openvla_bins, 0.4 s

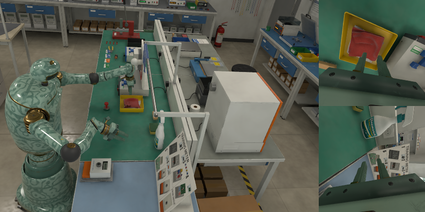R -214 195 1649, 81 41 42, 58 -69 -44, 30. L -237 -116 2161, -4 80 59, -24 -58 77, 31. Base. Camera 2107, 9 -81 -58

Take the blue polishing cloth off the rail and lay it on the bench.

128 128 128 128 128 128 70 129 135 118 128 128 128 71 128 139 128
